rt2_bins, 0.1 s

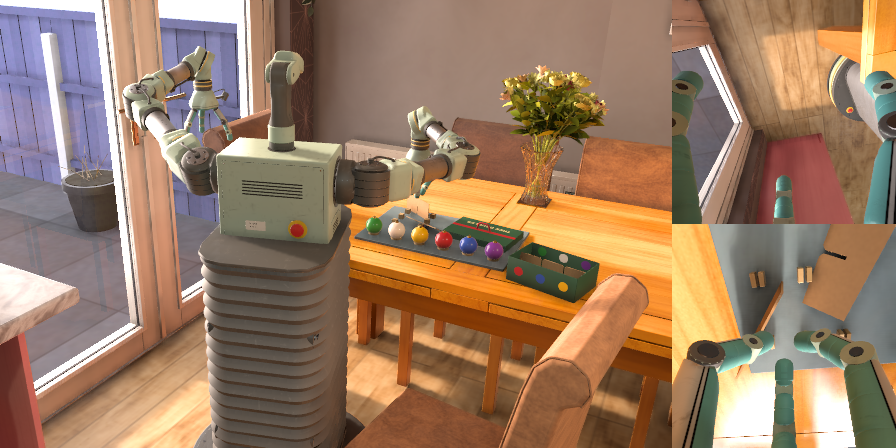R 583 -301 880, 0 0 -100, -60 80 0, 22, tips 0 -19 146, 16 9 146, -16 10 146. L 521 392 1043, 0 0 -100, 0 -100 0, 142, tips 0 82 147, 71 -41 147, -71 -41 147. Base. Camera -1516 -423 1619, 91 17 -38, 19 -98 1

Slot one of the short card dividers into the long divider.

0 132 128 128 128 128 128 215 128 128 128 128 128 128 128 128 128 128 128 128 128 128 128 0 128 128 128 128 128 128 128 128 128 128 128 128
